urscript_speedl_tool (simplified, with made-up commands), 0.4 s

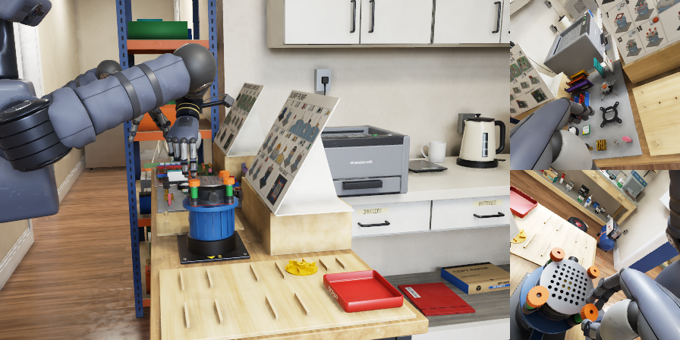R -162 251 1224, -1 100 -3, -4 -4 -100, 20, tips 16 29 124, 24 64 126, 6 63 125, -10 43 56, -22 42 50. L -320 206 1516, 0 100 0, -85 0 -53, 96, tips 15 12 123, 21 -106 124, 4 -106 125, -13 -107 122, -28 -104 102. Base. Camera 446, 0 20 98, 100 1 0

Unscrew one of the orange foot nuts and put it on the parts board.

right: speedl(in_tool([0.001, 0.001, 0.001, 0.00, -0.05, 1.27]), a=5)
right: rq_move(180)
right: set_thumb([0.002, -0.016, 0.002])
right: set_index([0.000, 0.017, 0.002])
right: set_middle([0.000, 0.013, 0.001])
right: set_ring([0.000, 0.000, 0.000])
right: set_little([0.000, 0.000, 0.000])
left: speedl(in_tool([0.000, 0.000, 0.000, 0.00, 0.00, 0.00]), a=5)
left: rq_move(0)
left: set_thumb([0.000, 0.000, 0.000])
left: set_index([0.000, 0.000, 0.000])
left: set_middle([0.000, 0.000, 0.000])
left: set_ring([0.000, 0.000, 0.000])
left: set_little([0.000, 0.000, 0.000])
set_base([0.000, 0.000, 0.000])
